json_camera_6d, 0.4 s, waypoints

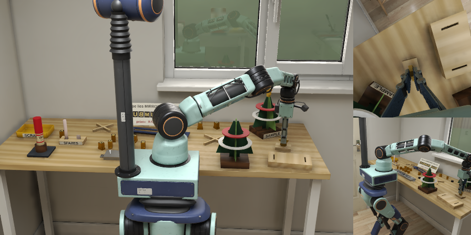R 494 98 1938, 1 93 37, -29 36 -89, 10. Base. Camera 1658, -1 -93 -37
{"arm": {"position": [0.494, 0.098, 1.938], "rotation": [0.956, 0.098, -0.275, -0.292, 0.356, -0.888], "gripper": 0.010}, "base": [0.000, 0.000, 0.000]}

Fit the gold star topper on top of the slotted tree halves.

{"arm": {"position": [0.464, 0.012, 1.888], "rotation": [0.869, 0.174, -0.463, -0.494, 0.328, -0.805], "gripper": 0.007}, "base": [0.000, 0.000, 0.000]}
